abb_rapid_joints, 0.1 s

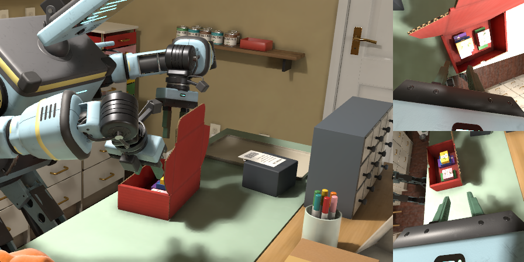R joints 124 38 -72 65 122 -93 -68, 616 -202 164, -13 65 -75, 98 19 -1, 40. L joints 137 38 -85 112 101 -81 54, 487 93 143, 13 -27 -96, -37 -91 20, 40. Torso joints 294. Base. Camera 1267 -1124 622, -48 82 -31, 85 52 6
T_ROB_R: MoveAbsJ [124.0,38.3,-71.8,64.5,122.1,-93.1,-68.4], vmax, fine, tool0;
T_ROB_R: g_MoveTo 40.5;
T_ROB_L: MoveAbsJ [137.1,38.2,-85.5,112.1,100.9,-80.7,54.3], vmax, fine, tool0;
T_ROB_L: g_MoveTo 39.7;
Set_torso [294.2];
Set_base [0.0,0.0,0.0];

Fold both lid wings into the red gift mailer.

T_ROB_R: MoveAbsJ [123.0,37.1,-70.5,62.0,123.8,-93.0,-69.6], vmax, fine, tool0;
T_ROB_L: MoveAbsJ [134.4,44.3,-80.5,113.1,105.3,-79.3,36.5], vmax, fine, tool0;
Set_base [0.1,0.0,0.0];
